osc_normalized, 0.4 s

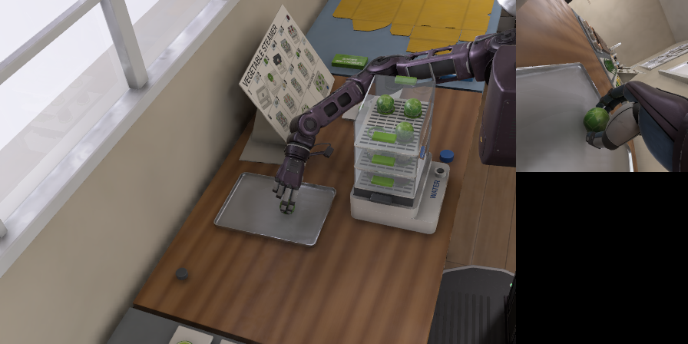R 560 141 28, 26 34 -90, -13 94 31, 36, tips 13 15 104, 20 64 105, 5 64 105, -8 34 55, -18 32 50. Base. Camera 234 1076 1057, 28 -68 -67, -95 -27 -13

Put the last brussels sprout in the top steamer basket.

[0.000, 0.000, 0.000, 0.000, 0.000, 0.000, 0.54, 0.003, 0.040, -0.012, -0.003, -0.020, -0.006, 0.000, -0.024, -0.010, 0.000, -0.001, -0.019, 0.002, 0.002, -0.019, 0.000, 0.000, 0.000]
